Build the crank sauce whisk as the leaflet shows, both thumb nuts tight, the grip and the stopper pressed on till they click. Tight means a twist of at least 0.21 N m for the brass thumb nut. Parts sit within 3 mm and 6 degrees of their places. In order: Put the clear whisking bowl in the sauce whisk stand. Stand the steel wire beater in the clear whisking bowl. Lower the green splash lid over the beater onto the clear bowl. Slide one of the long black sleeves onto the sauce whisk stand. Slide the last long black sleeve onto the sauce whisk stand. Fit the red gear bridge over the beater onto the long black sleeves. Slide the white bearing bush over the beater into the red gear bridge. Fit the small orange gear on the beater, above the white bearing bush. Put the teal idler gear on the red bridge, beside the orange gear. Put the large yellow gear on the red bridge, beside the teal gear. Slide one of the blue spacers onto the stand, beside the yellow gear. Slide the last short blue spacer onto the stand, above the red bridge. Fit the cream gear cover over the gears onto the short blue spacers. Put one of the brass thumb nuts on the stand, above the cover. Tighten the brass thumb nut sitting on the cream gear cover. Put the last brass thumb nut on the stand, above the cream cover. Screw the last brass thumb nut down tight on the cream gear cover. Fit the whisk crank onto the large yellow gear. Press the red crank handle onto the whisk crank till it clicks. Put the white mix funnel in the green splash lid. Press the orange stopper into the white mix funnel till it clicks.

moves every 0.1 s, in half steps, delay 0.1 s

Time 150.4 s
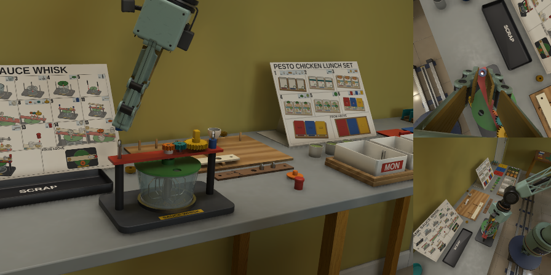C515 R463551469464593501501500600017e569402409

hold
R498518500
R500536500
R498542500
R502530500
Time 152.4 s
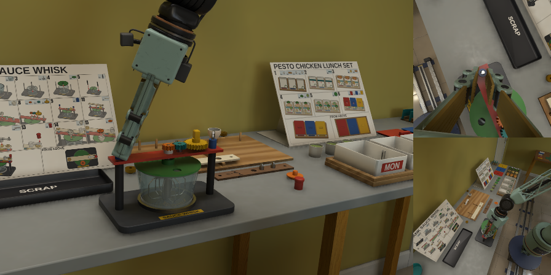C515 R463566469464593501501500600017e560406416

hold
hold
hold
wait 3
R500486500
R500472500
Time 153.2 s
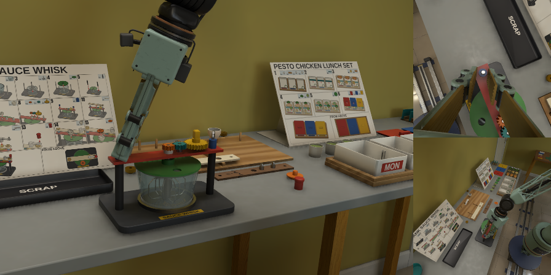C515 R463566469465594501501500600025e560406416

R500474500
hold
hold
hold
R500470500500500500531
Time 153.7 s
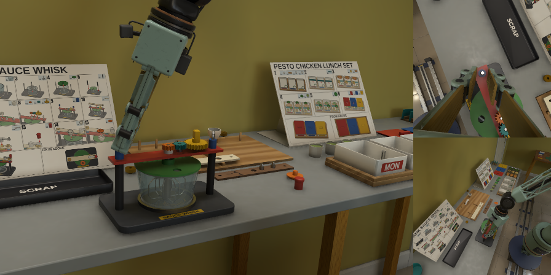C515 R463562469465594501501500600025e562405414

R503444503
R511432518500496498500
R517450541501492496500
R533478572500486490500
R545502598499482488500
